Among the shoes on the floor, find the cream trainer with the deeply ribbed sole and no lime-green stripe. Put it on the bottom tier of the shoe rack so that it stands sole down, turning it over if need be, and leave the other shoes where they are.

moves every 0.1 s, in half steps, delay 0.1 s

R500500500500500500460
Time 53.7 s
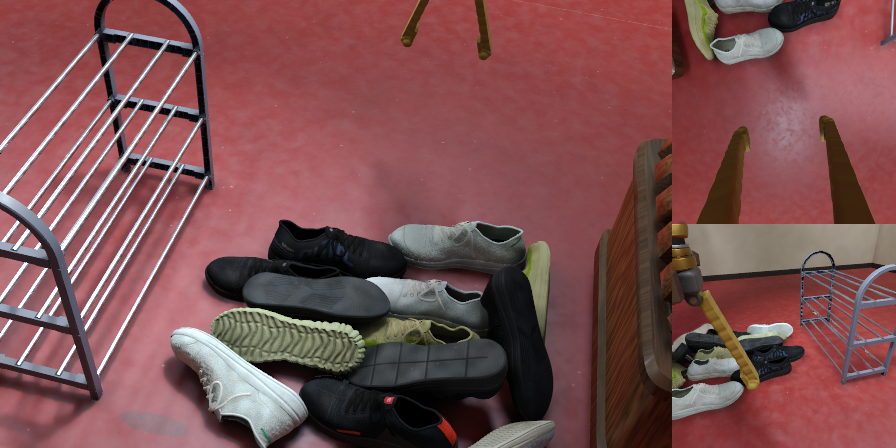C545 R563739619500600500403500522140

R483508480497506499460
R455520448494518497460
R437528426491524493500
R432530420490526492460
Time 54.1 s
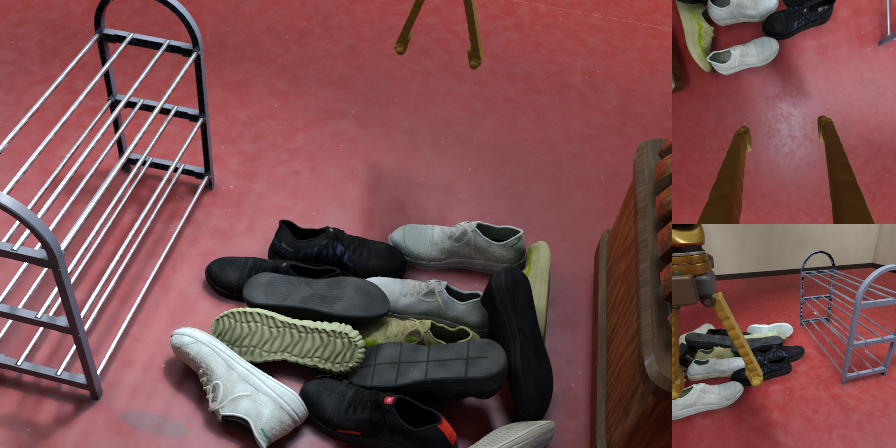C545 R557742612502600497405503530131

R433530419490526492460
R433530419490526494460
R434530420490526494463
R433532421491528493500
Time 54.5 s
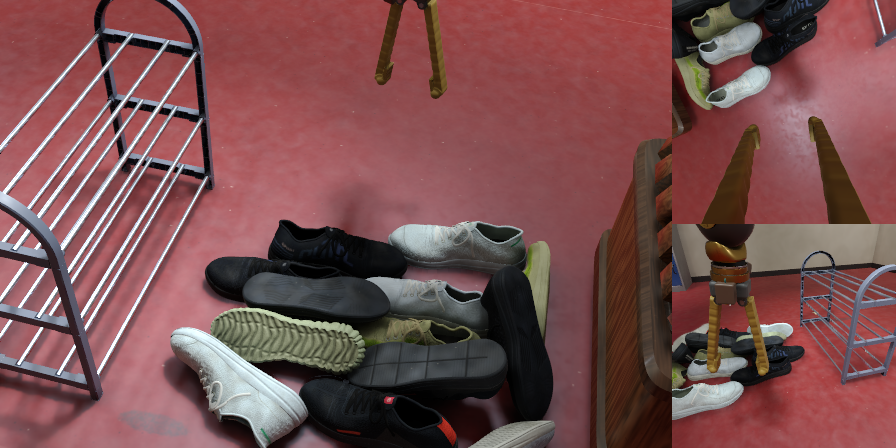C545 R543748595507599490413511548095

R432530420493528492500
R433530421491526493500
R433532421491526493500
R433530421494526494500
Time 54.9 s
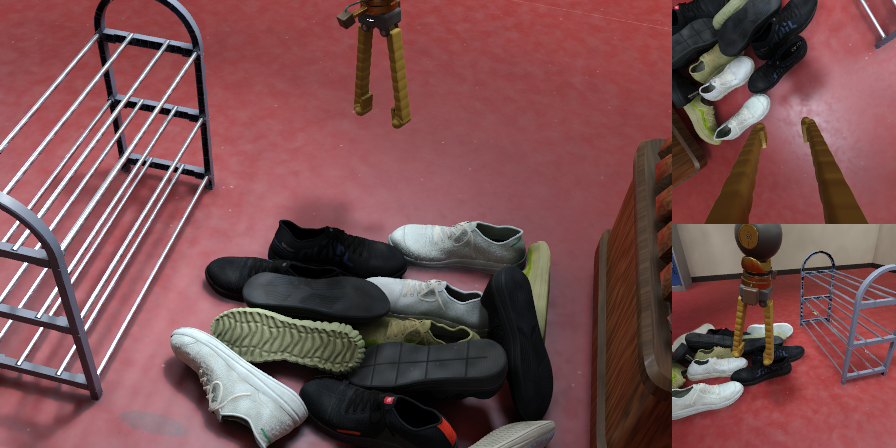C545 R528755578511598483425519563072

R434530420494526494500
R433530421493526492500
R434532420493526492500
R432530420493528492500
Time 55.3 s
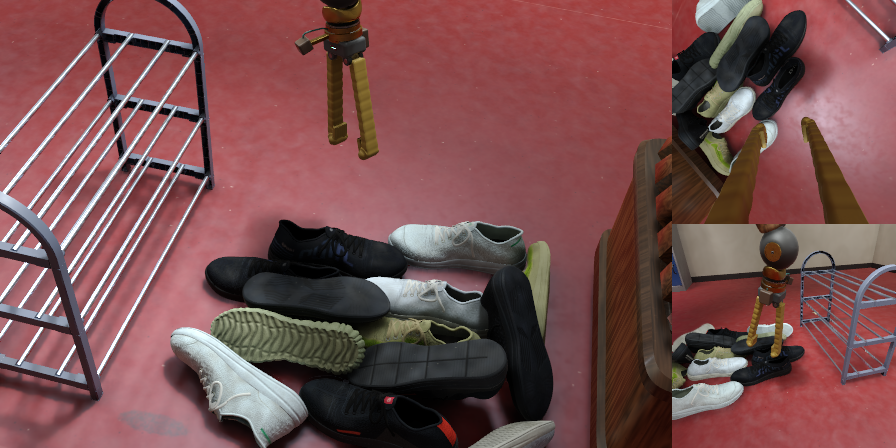C545 R514762561514596477440526575072

R433530421493528492500
R433530421494526494500
R434530420494526494500
R433530421493528492500
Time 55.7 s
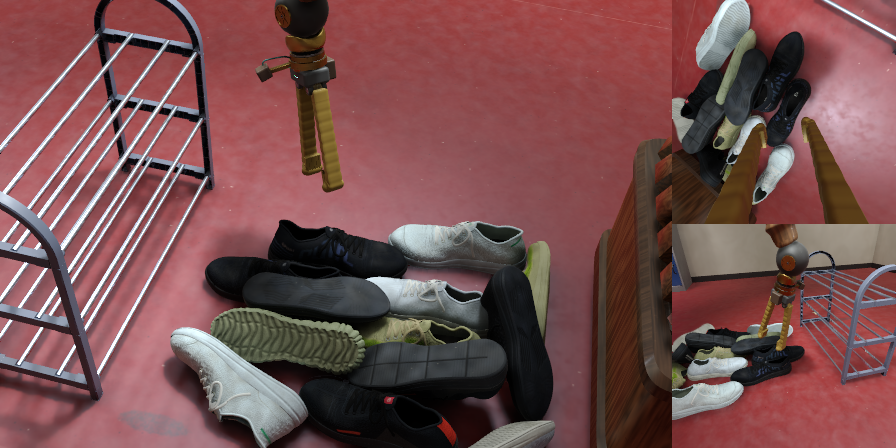C545 R499768544515595471458532585072

R433530421493528492500
R433530421494526494500
R433530421494526494500
R433530421493526492500
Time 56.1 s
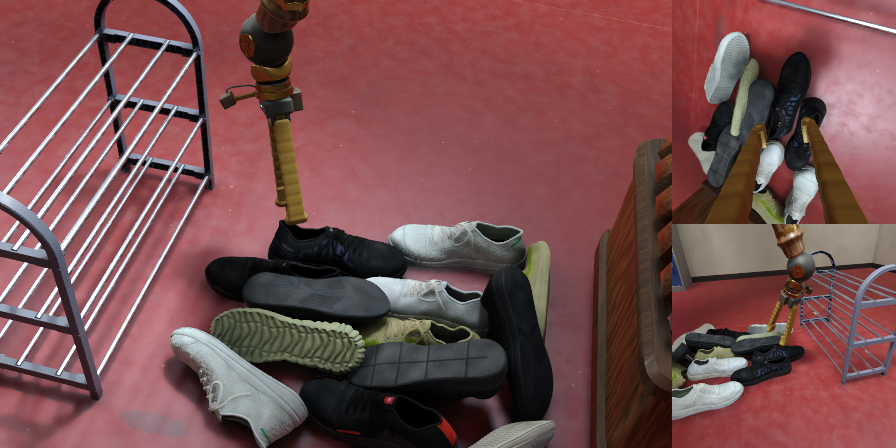C545 R487774529515593466475537589072

R433532421493526492500
R433530421493526492500
R433530421493526492500
R433532421494526494500
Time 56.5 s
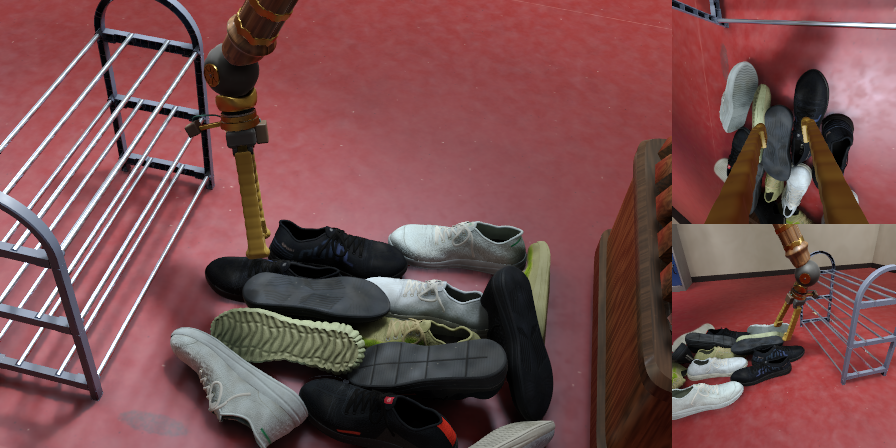C545 R470781510515590458497542591072

R431532422492526495500
R431530422491526493500
R449522442494518497500
R476510472496510500500
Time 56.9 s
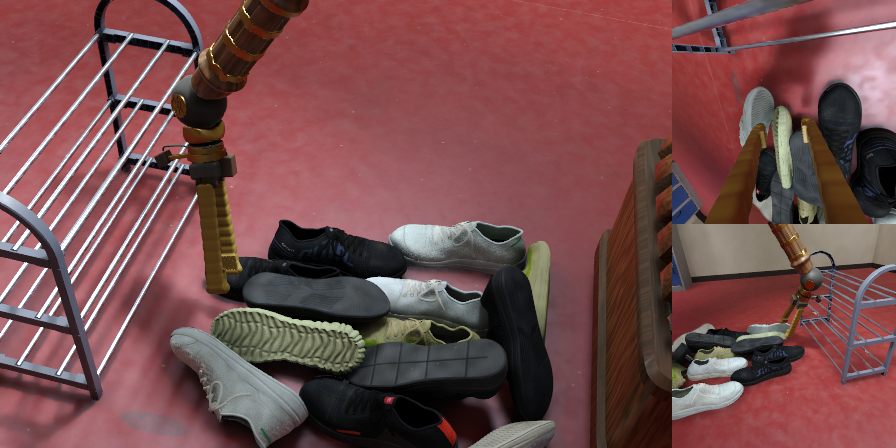C545 R456788493513587452516546587072

hold
hold
hold
hold
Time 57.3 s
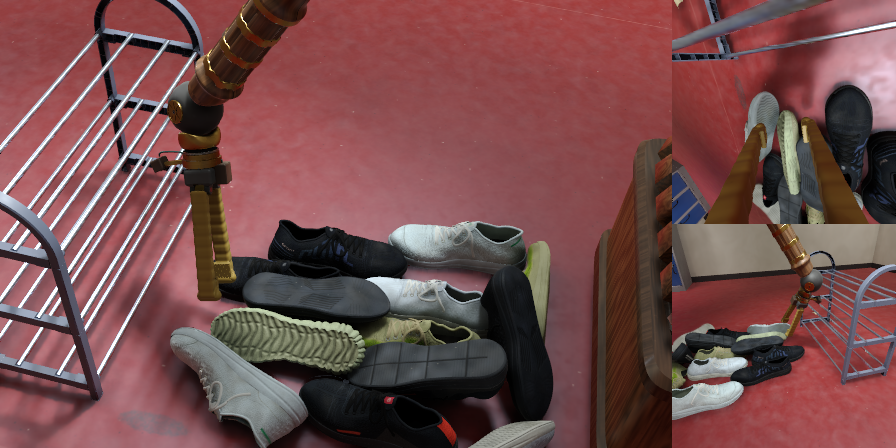C545 R454788492512586451518547586072

hold
R499498503
hold
hold
R501506497
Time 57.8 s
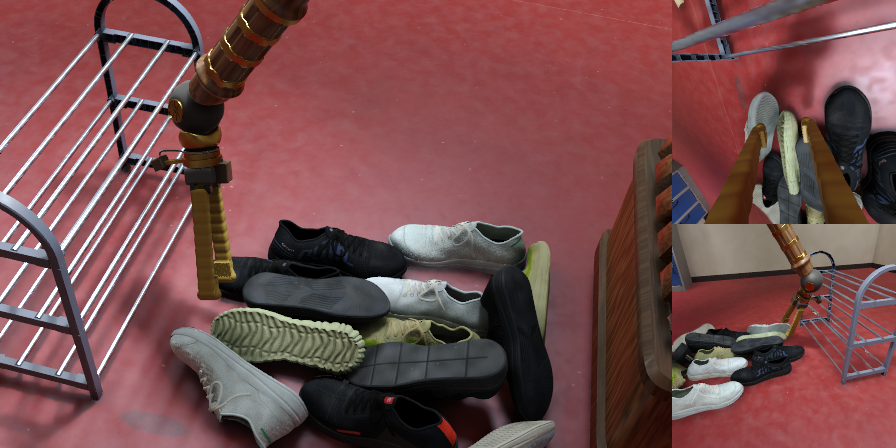C545 R454788492511586451518547586072

R503540482
R508574467500498500500
R513584460
R509570464
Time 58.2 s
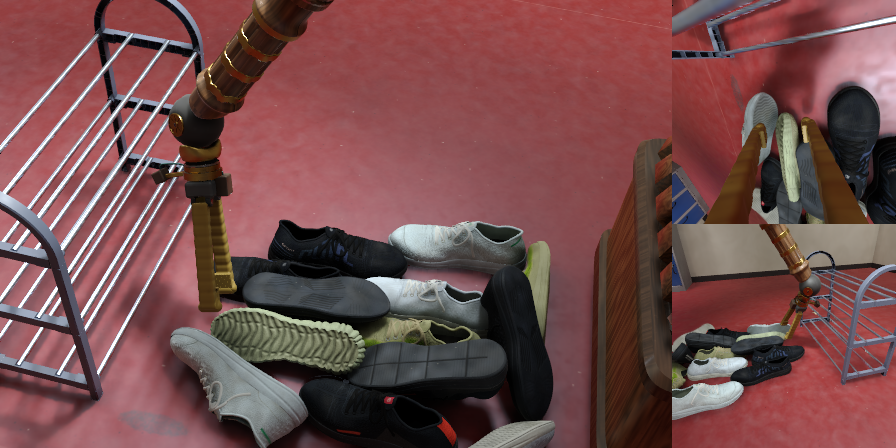C545 R455796489512586451518547586072

R514554469
R523540472
R528522481
R533510490
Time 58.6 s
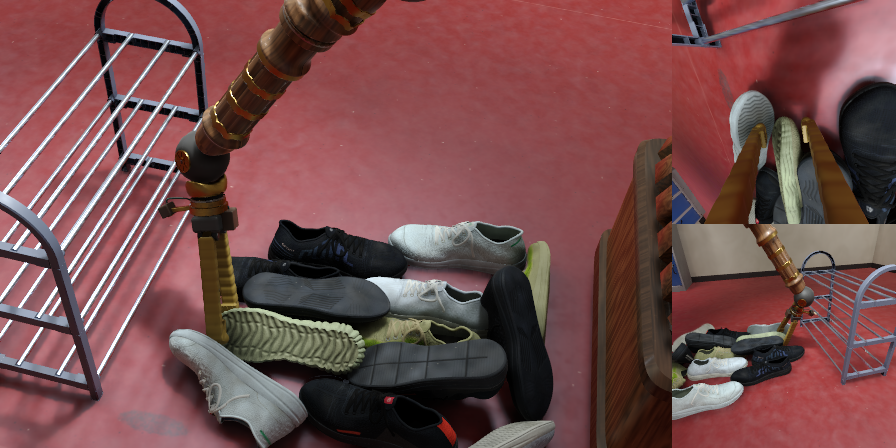C545 R458809482512586451517547586072

R523502496
hold
hold
R502500499500502500460
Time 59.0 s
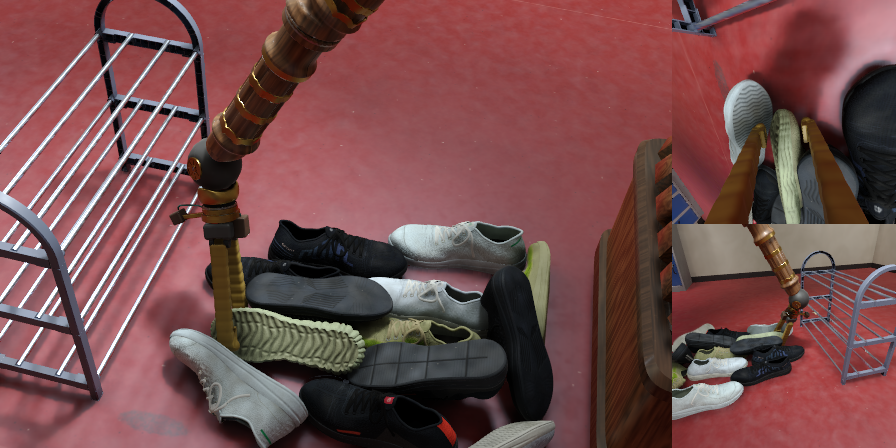C545 R463810480512586451517547587072

R502500499500502500460
R502500499500502500460
hold
hold
R503500501500502500460
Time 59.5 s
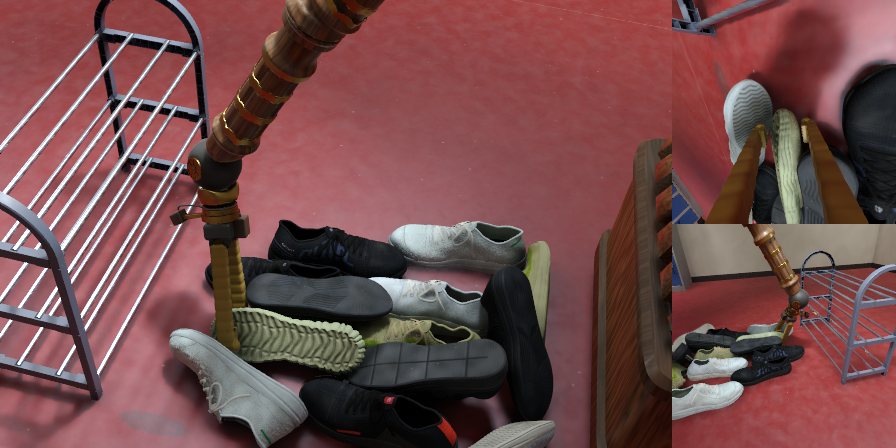C545 R463810480512586451517547587067

R503498501500502500460
R502498499500502500460
R502500499500502500490
R502500499501500502490
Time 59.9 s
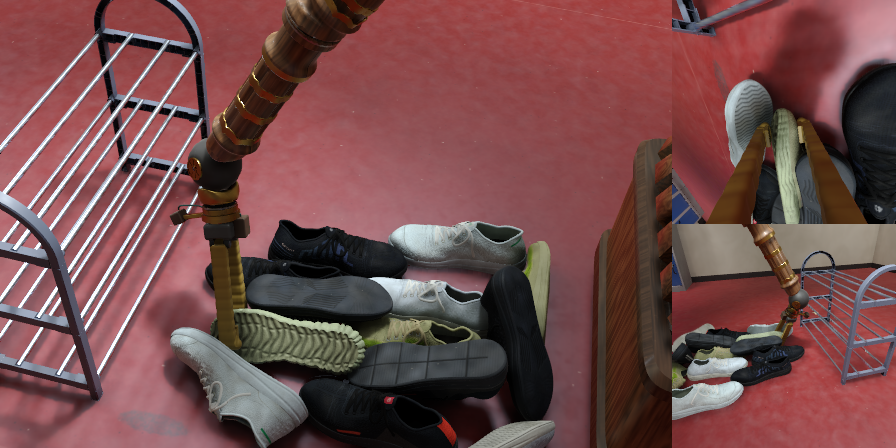C545 R463810480512586451517547586053

R501500502501500502490
R501498502500500500490
R503498501500500500490
R502498499500500500490
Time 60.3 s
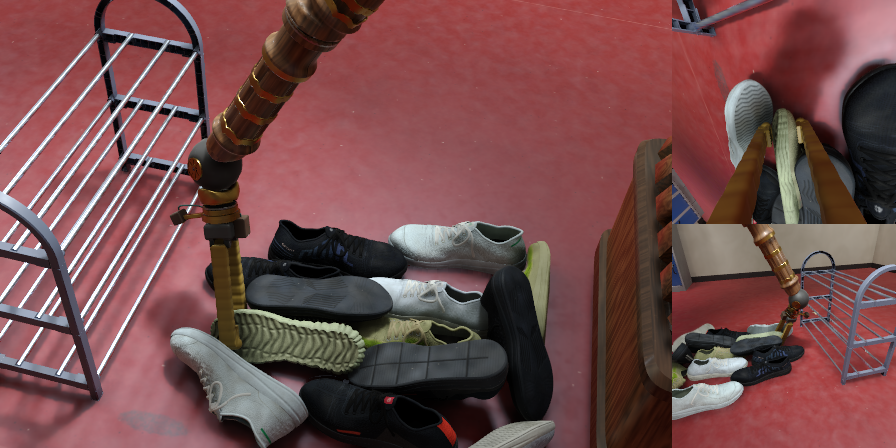C545 R463810480512586451517547586048

hold
hold
R500498500500502500490
hold
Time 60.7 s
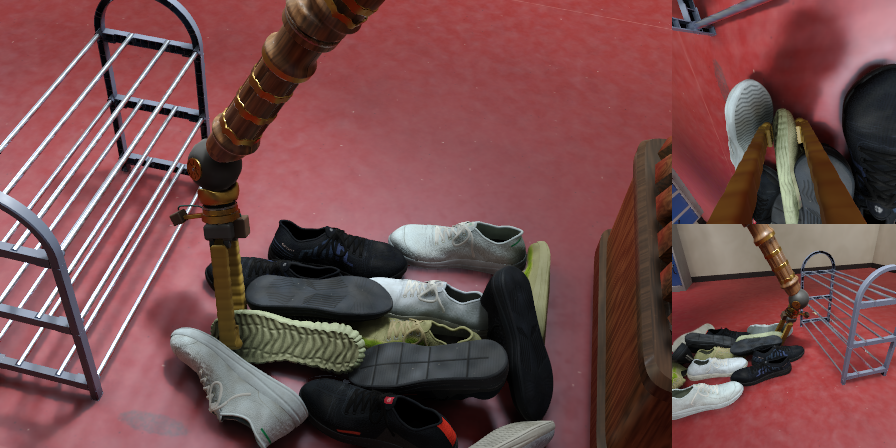C545 R463810480512586451517547587046

hold
R483476503515504505500
R467456508528508509500
R460440507537506508500
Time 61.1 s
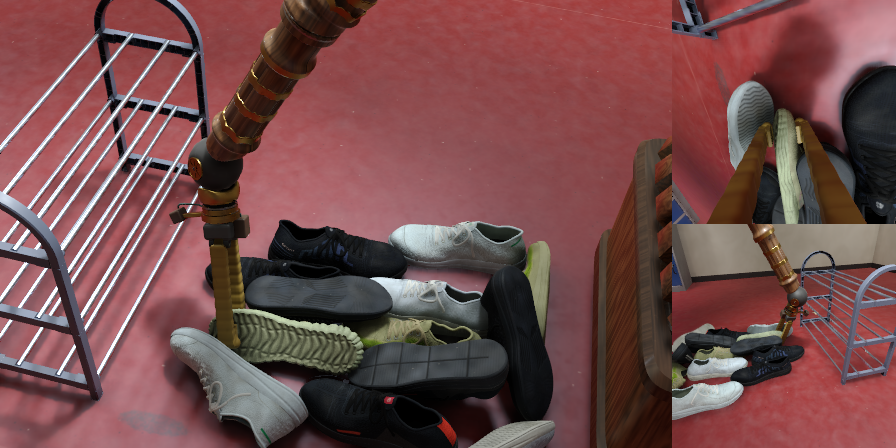C545 R461808481508589456517542589045

R466440502538504501500
R468436501538502501500
R471434498538502501500
R474422495533502501500
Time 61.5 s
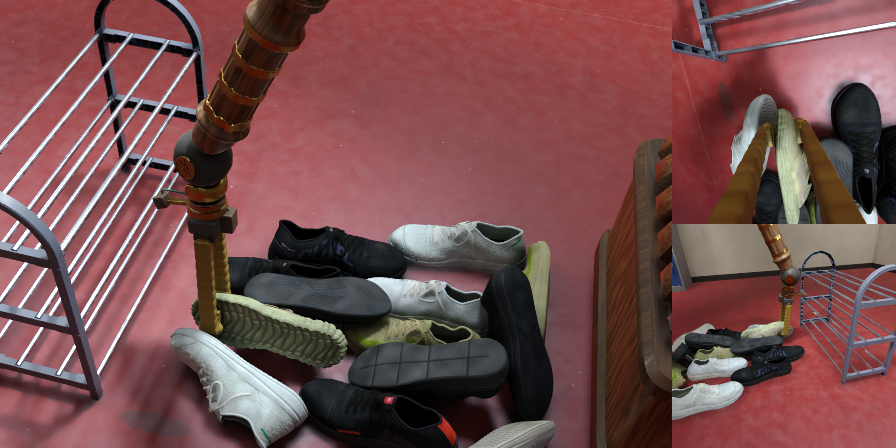C545 R454795481503598481518518597045

R480408493529502502500
R491396496521502499500
R500392496511502498500
R506390499504500495500
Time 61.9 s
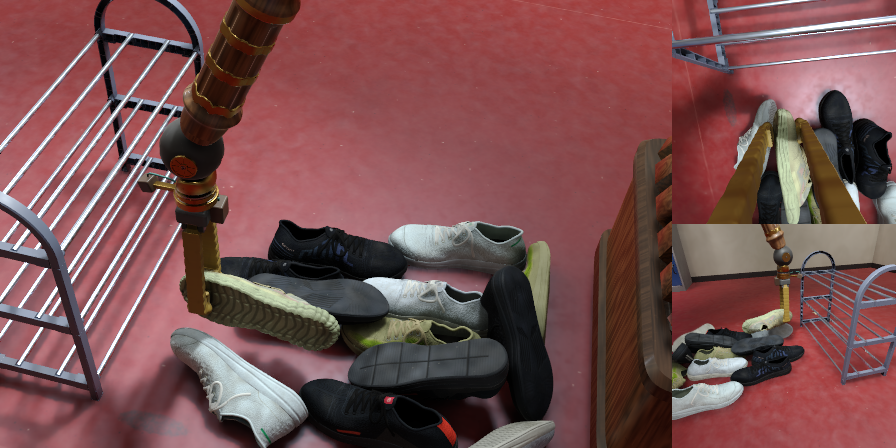C545 R451776480499600499520501598045

R509392499
R511392498
R511392498
R511392498
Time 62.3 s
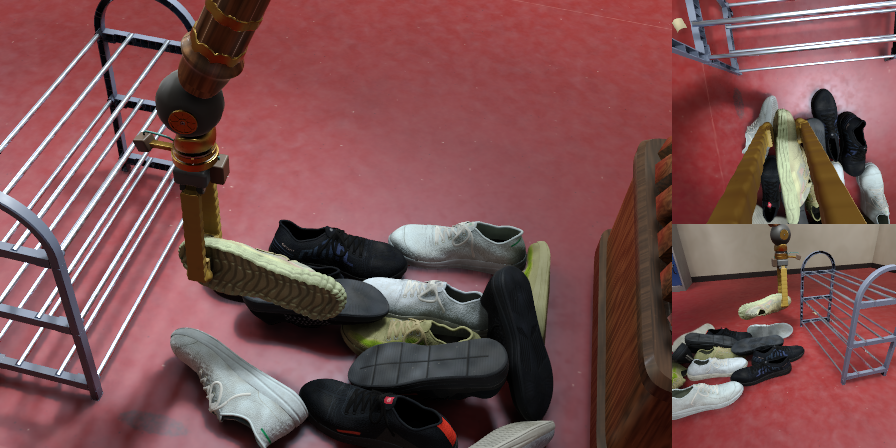C545 R453754480500600500519500598045

R508392498
R508392498499500498500
R508400498
R506436499
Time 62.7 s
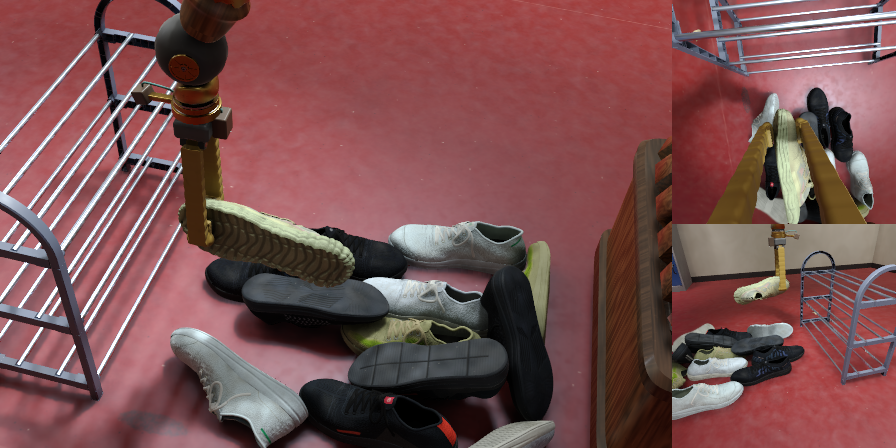C545 R455732479499600500519500598045

R503476501501500497500
hold
hold
hold
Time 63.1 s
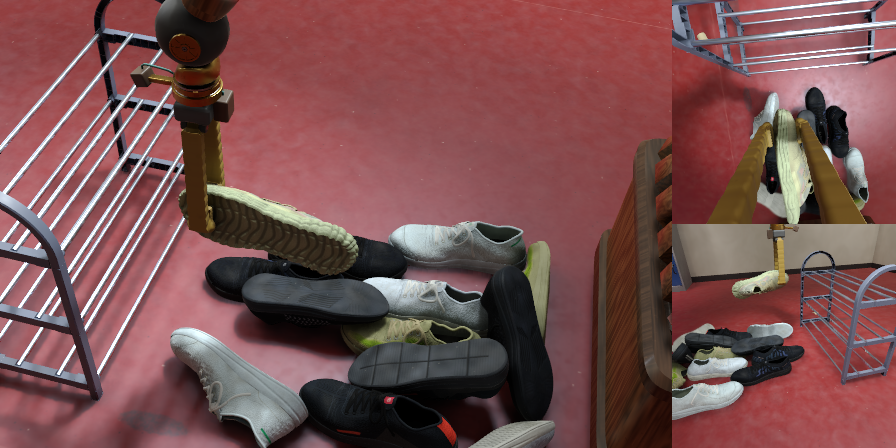C545 R456727479499600500519500598045

hold
R504504500506488506500
R509512499511476514500
R512516497511470519500
R514516496507468519500
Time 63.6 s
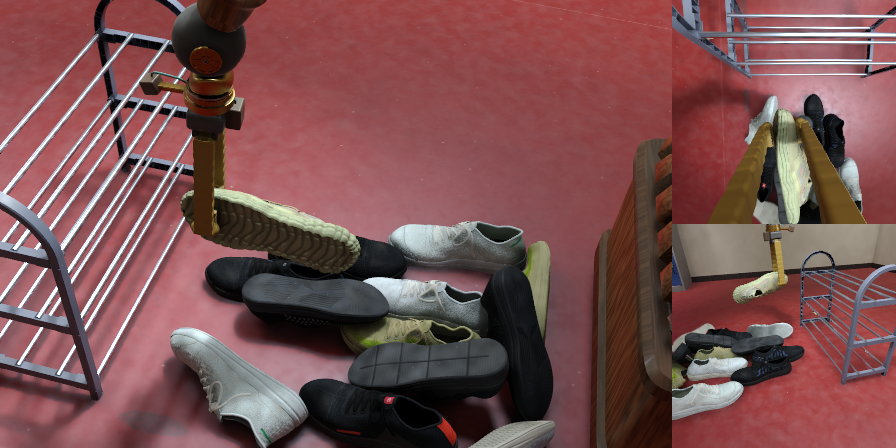C545 R457729479491599505508496600045

R515516498502468520500
R515518498498470520500
R515518498496470521500
R517520497499468522500
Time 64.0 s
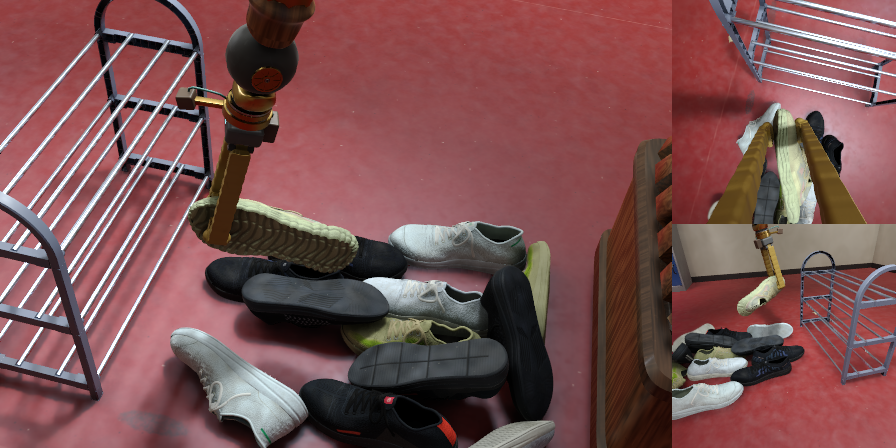C545 R459733479474596502486494599045

R519518493501468521500
R516516495505470520500
R514512496508472521500
R515508498509472520500
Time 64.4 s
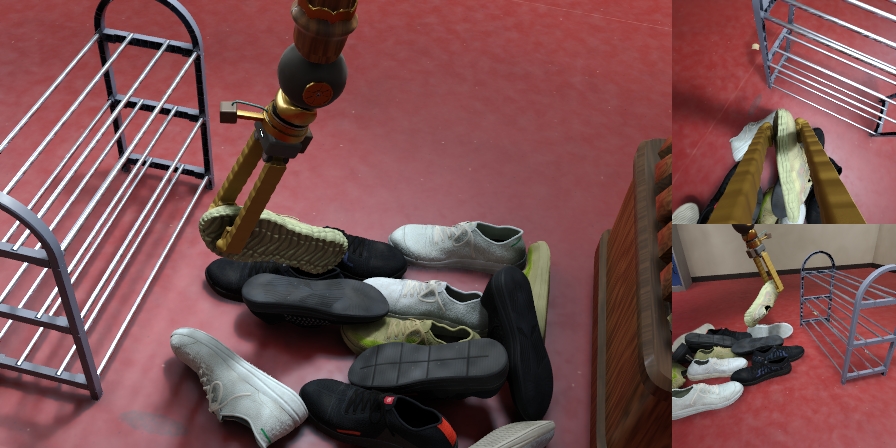C545 R462737478457590496465488593045

R515504498509470520500
R514502496509470520500
R512500497508470521500
R513496499506470522500
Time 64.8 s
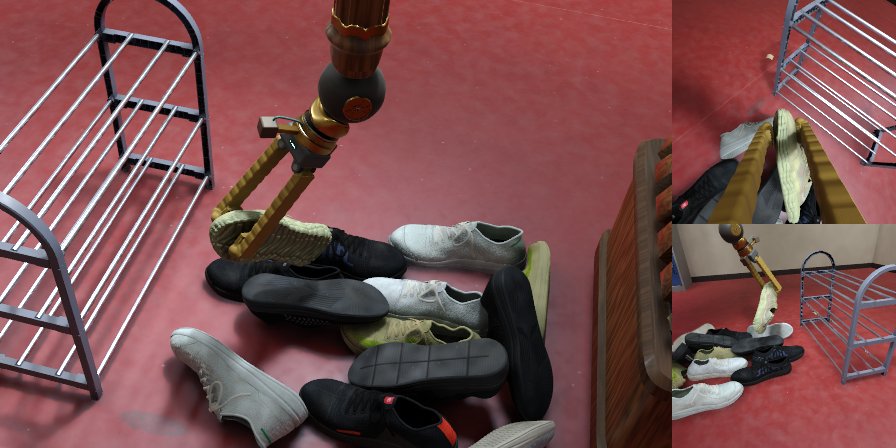C545 R465738477446584492450476583045

R515496498506470522500
R515498498506470522500
R514498496506468522500
R516500495506468522500
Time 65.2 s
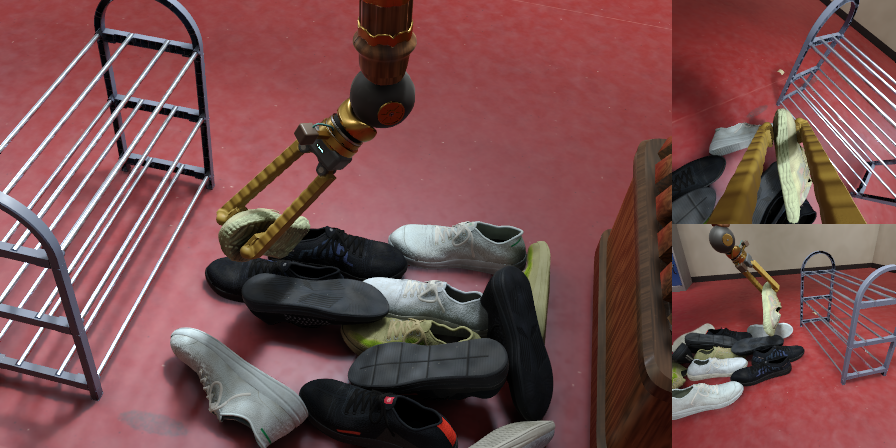C545 R468737477434573481437461567045

R515502498506470522500
R515504498506470522500
R515508498504468523500
R514510496504468523500
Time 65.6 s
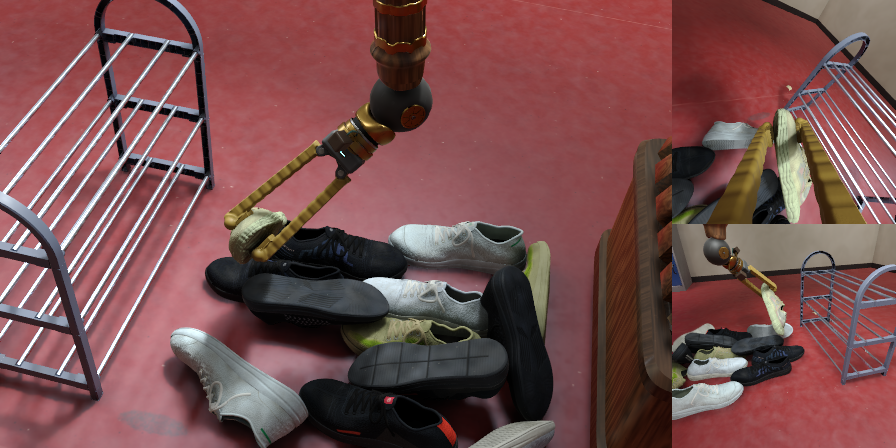C545 R471738476429562467431447549044

R517516497504470523500
R515518498507470524500
R515522498507470524500
R515526498507470524500
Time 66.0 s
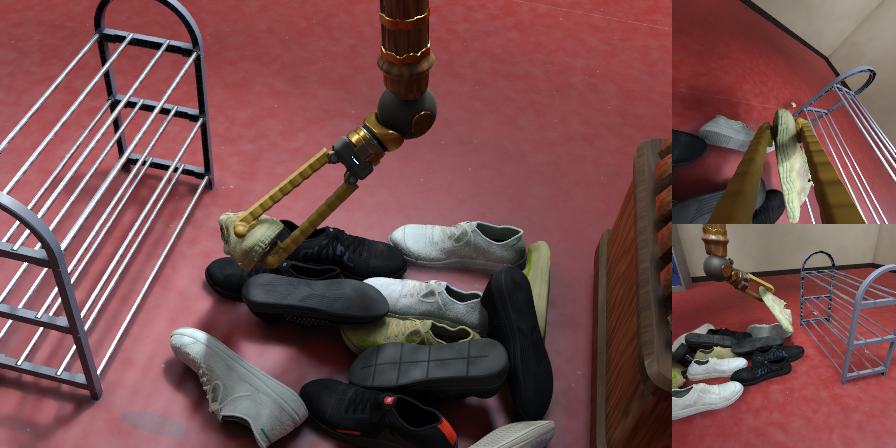C545 R474742475428551453432433531044

R517532497505470525500
R515538498505470525500
R515544498507470524500
R512550500507470524500
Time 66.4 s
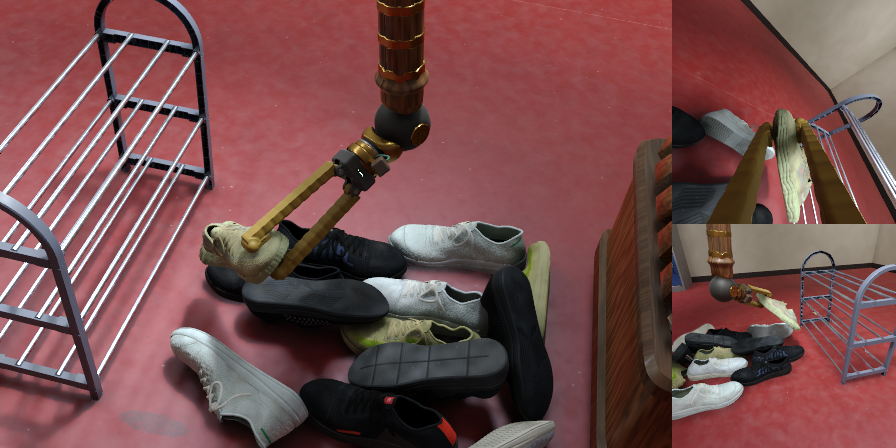C545 R477748474432541440439422516044

R500558500507472524500
R482564501509474523500
R449564505508482518500
R420560510505490513500
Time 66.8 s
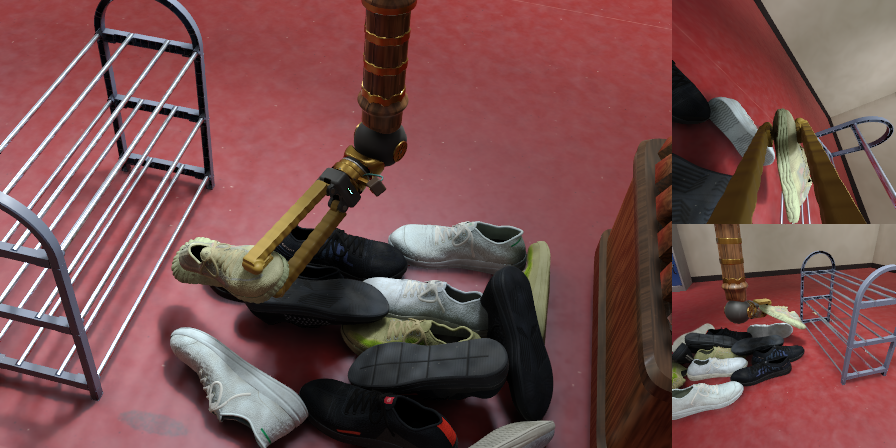C545 R476762474442532426453412498044

R402552511506498510500
R396544513508504509500
R392536513509506511500
R393534515510506513500
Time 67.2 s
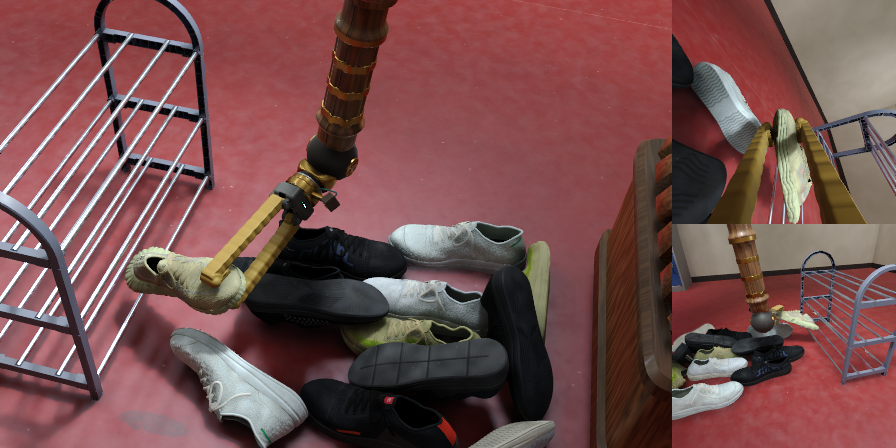C545 R455773476443531424459409494044

R396530513509506515500
R400530512510506517500
R408532513511506519500
R414532512512506521500
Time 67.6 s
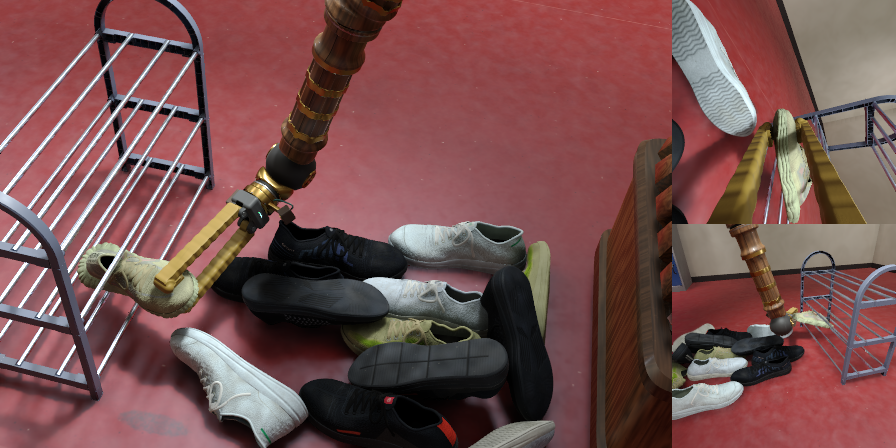C545 R434780479440529426468406488044

R422536509512506521500
R432540508508506518500
R455544506505506513500
R475542505
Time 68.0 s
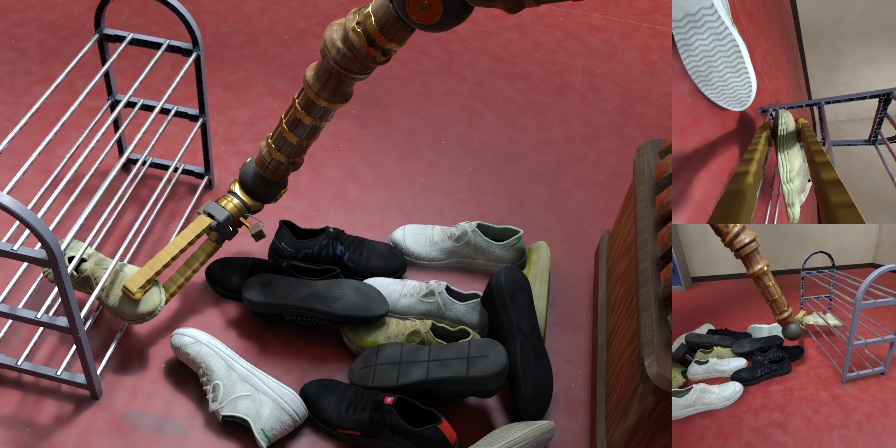C545 R420787480437527427479404482044

R490526503
R497508502
hold
hold
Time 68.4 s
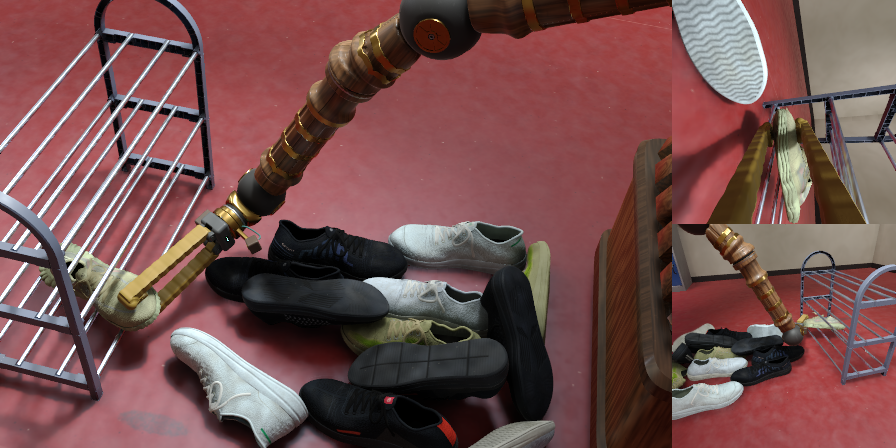C545 R417794481434526429481403482044

R498498501502500503540
R498498501502500503540
R500500500501500502540
R500498500501500502540
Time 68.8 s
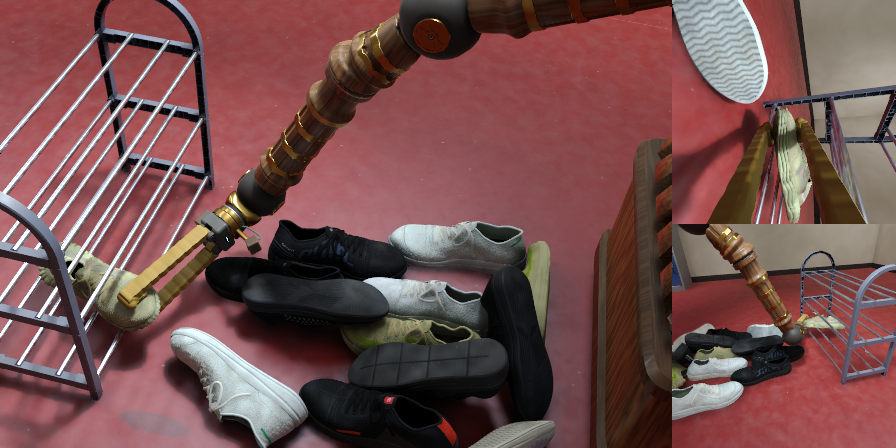C545 R417794481434526429482403481044

R500498500501500502540
R500498500501500502538
R500500500
hold
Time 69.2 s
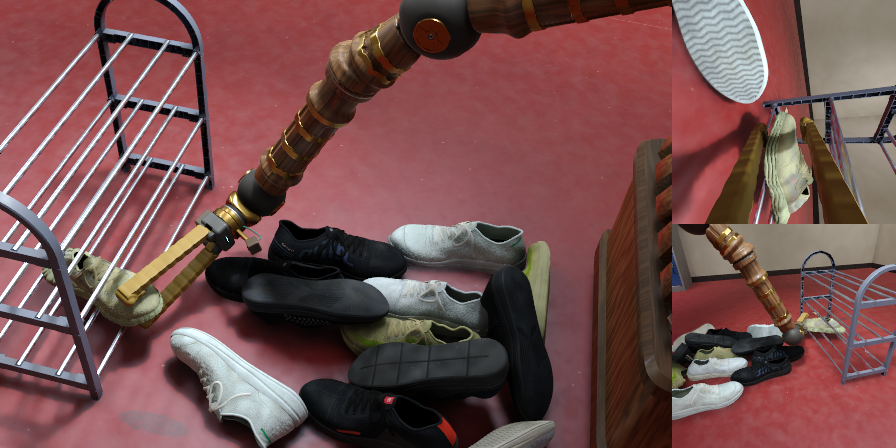C545 R417793481434526430482403481066

hold
hold
R500502500501500497500
R502518503512500488500
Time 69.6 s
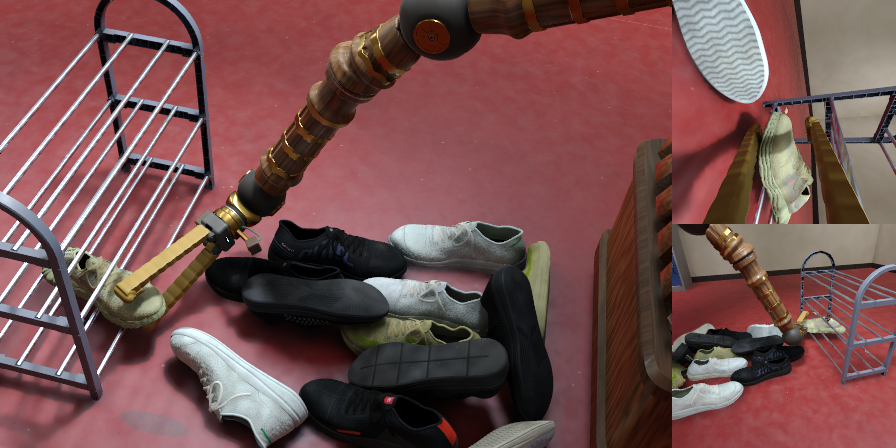C545 R417794481434526430482403481088

R508534509521500481500
R527526533519500484500
R549508555510498489500
R558468551
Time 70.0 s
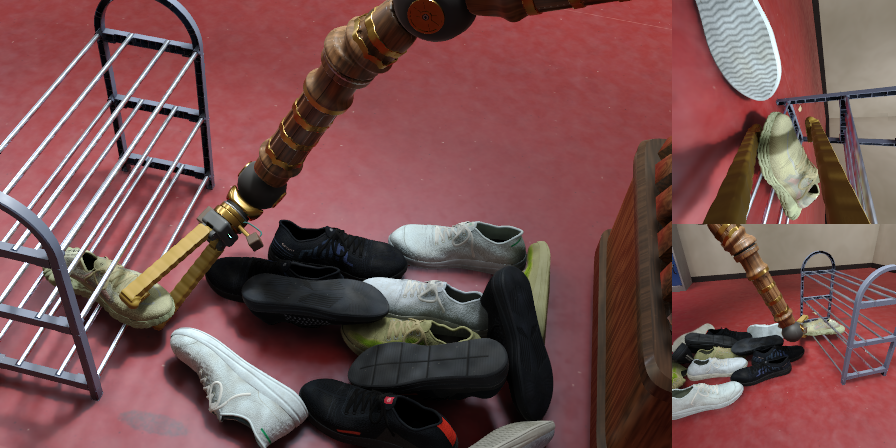C545 R421799486437539433473408471088

R558432528
R556408511501498497500
R555398502
R552394497
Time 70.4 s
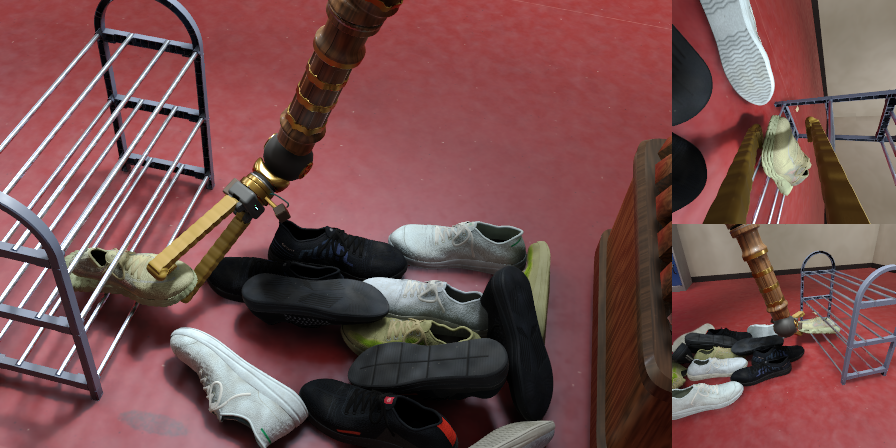C545 R433785492437541434472409471088

R549400496500496500500
R531434498
R511474498
hold
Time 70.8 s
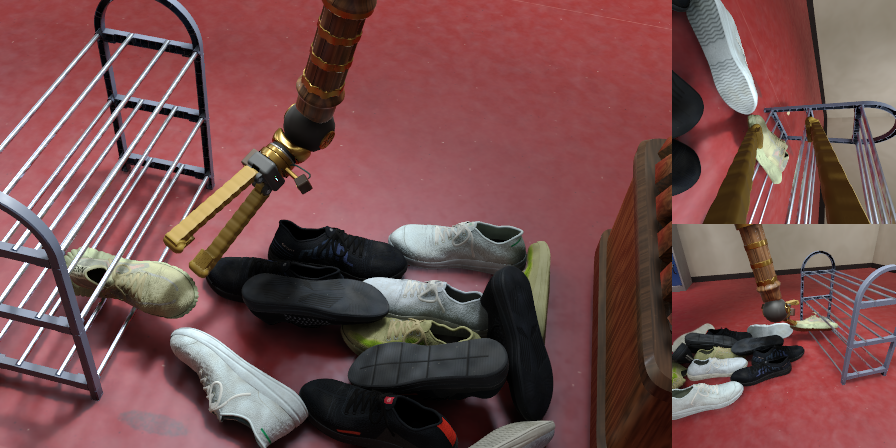C545 R442769491437541434472409470088

hold
hold
R502500499500500500500
hold
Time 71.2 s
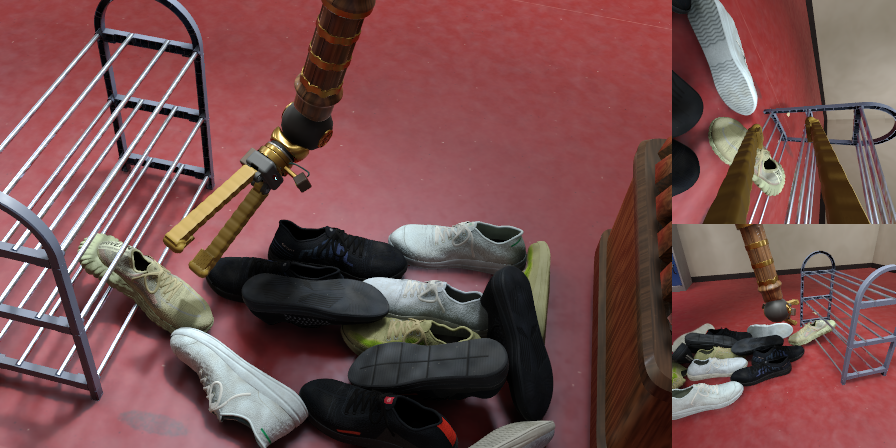C545 R441769491438541433472409470088

hold
R498502501493512492532
R498506501486524485500
R498508501483528482500
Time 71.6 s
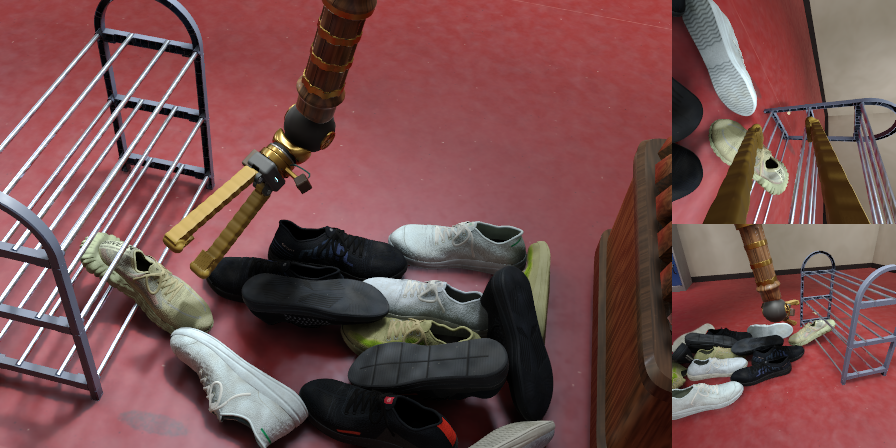C545 R441769491436541435467409475088

R498508501482528481500
R497508502482530481500
R497508499483530482500
R497508499483530482500
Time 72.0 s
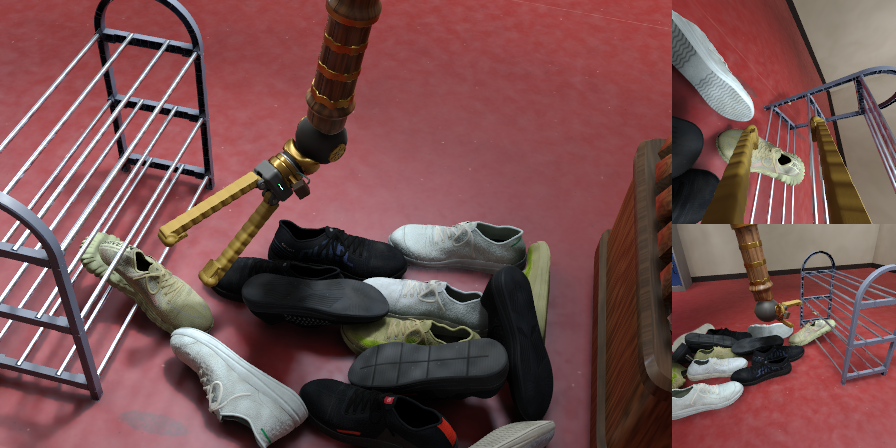C545 R441771492428542444451413496111

R498508501483530482500
R497508502481530483500
R498508501481530483500
R498508501482530485500
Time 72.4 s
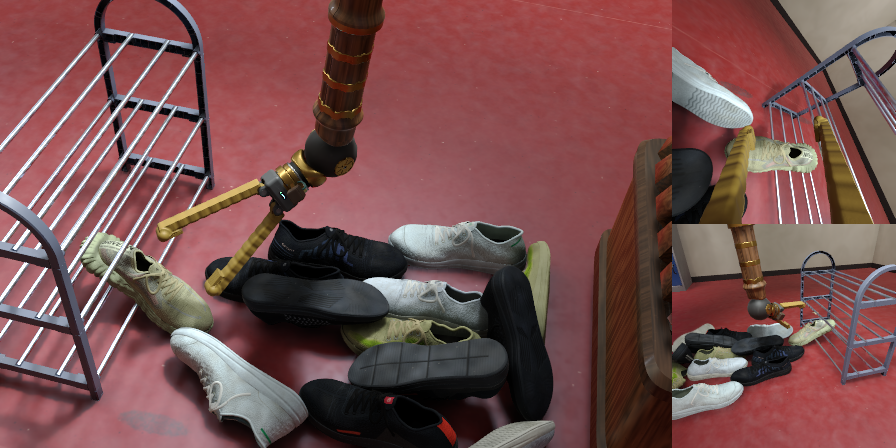C545 R440773492423544455443421520120

R498508501484532484500
R498510501482532485500
R498510501483532487500
R499512503483532487500
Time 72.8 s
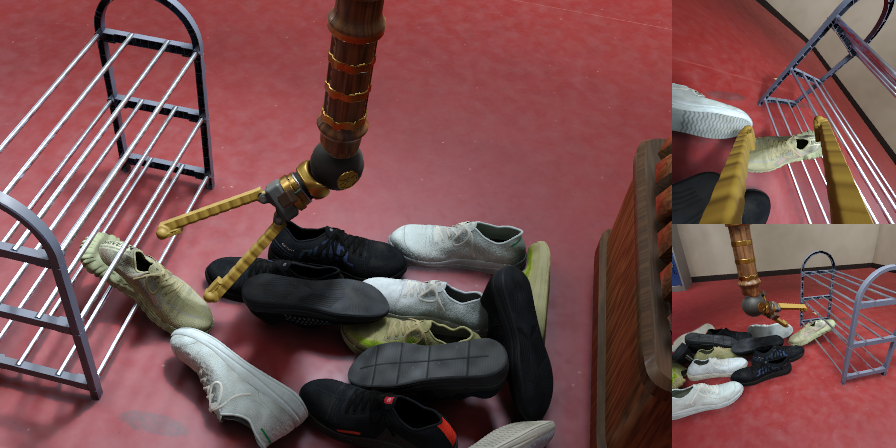C545 R440775492419548466442431543120

R497510502483532487500
R498510501481532488500
R498510501482532490500
R498510501483532491500
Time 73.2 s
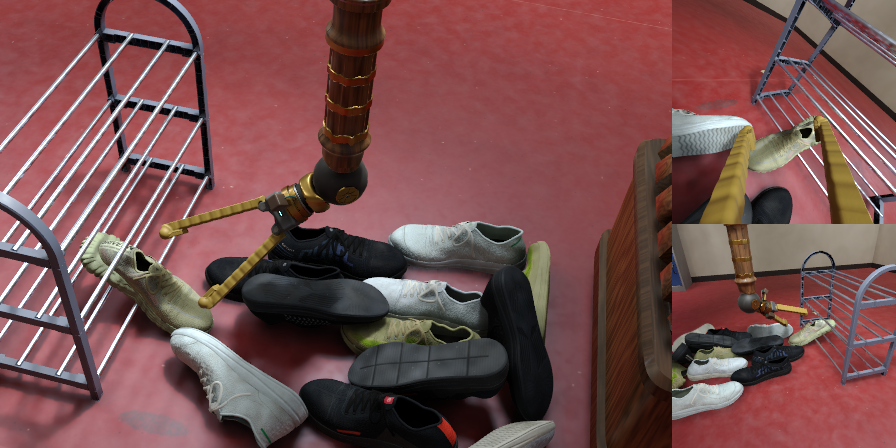C545 R440777493417551479449444565120

R498510501483534491500
R499510503482534492500
R498508501483534494500
R498510501483534494500
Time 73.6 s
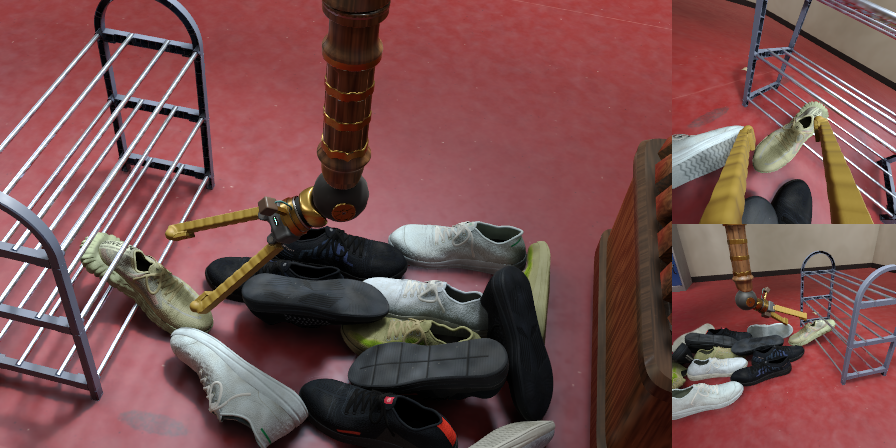C545 R439779493416554490461455581120

R498510501481536495500
R498510501482536497500
R498510501483534499500
R500510500484534500500
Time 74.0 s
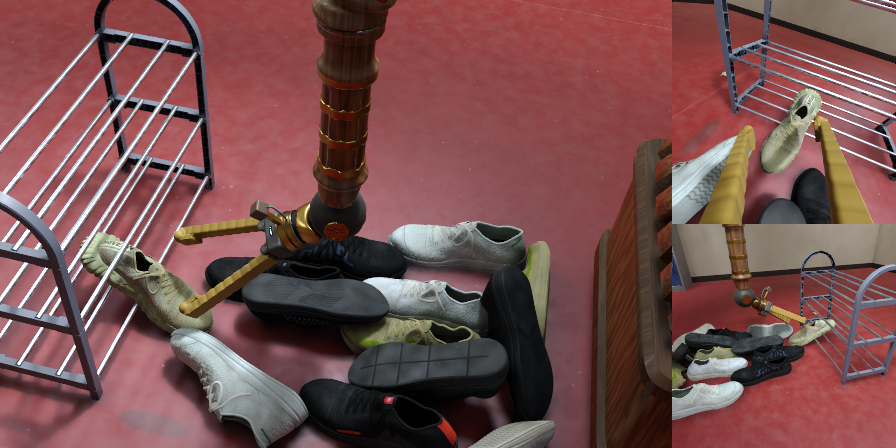C545 R439782493418556505485470594120

R501510502484536500500
R500510500482536501500
R498508501482534501500
R498510501483534503500
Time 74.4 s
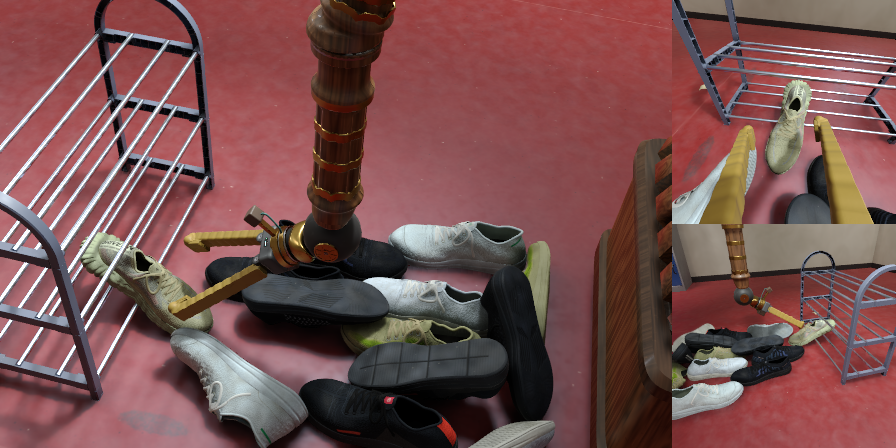C545 R439784493420557518510483598120

R498510501482534506500
R498510501482534506500
R498506501485532506500
R500504500490522503500
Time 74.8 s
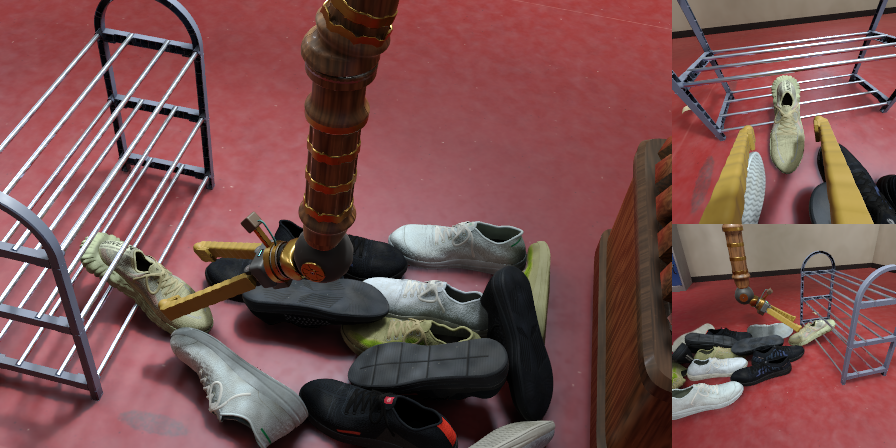C545 R438786494424558530534497594120

hold
hold
hold
R485522509
